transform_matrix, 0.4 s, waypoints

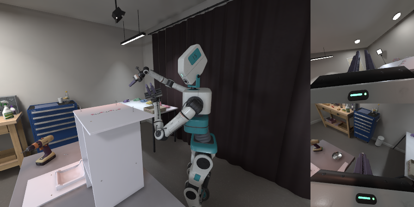R 748 -151 596, 81 -12 -58, -15 -99 0, 2. L 342 312 632, -9 83 55, 92 28 -26, 18. Base. Camera 16 1121 703, 32 -92 -22, -95 -32 -3
right matrix: 0.570 -0.146 0.808 0.748 -0.086 -0.989 -0.118 -0.151 0.817 -0.002 -0.577 0.596; gripper: 0.002
left matrix: 0.371 0.924 -0.094 0.342 -0.480 0.277 0.833 0.312 0.795 -0.263 0.546 0.632; gripper: 0.018
base: 0.000 0.000 0.000

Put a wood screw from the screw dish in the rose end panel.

right matrix: 0.570 -0.147 0.808 0.749 -0.086 -0.989 -0.120 -0.149 0.817 -0.001 -0.576 0.596; gripper: 0.000
left matrix: 0.370 0.924 -0.094 0.342 -0.479 0.277 0.833 0.313 0.796 -0.264 0.545 0.632
base: 0.008 0.000 0.132
